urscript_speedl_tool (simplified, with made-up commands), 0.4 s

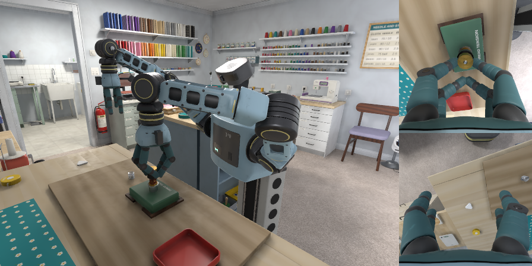R -343 174 863, 0 100 0, 46 0 -89, 112, tips 19 -66 131, 19 66 131, -19 66 131, -19 -66 131. L -116 276 520, 0 100 0, 84 0 54, 18, tips 18 17 131, 19 -18 131, -19 -4 127, -19 6 127. Base. Camera 384, 0 31 95, 100 -1 0

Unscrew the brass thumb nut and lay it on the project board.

right: speedl(in_tool([0.000, -0.001, 0.000, 0.00, 0.00, 0.00]), a=5)
right: rq_move(0)
right: set_thumb([0.000, 0.000, 0.000])
right: set_index([0.000, 0.000, 0.000])
right: set_middle([0.000, 0.000, 0.000])
right: set_ring([0.000, 0.000, 0.000])
left: speedl(in_tool([0.003, 0.014, 0.000, 0.00, 0.00, -0.71]), a=5)
left: rq_move(248)
left: set_thumb([0.001, 0.003, 0.000])
left: set_index([-0.003, -0.001, 0.001])
left: set_middle([0.000, 0.000, 0.000])
left: set_ring([0.000, 0.000, 0.000])
set_base([0.000, 0.000, 0.000])
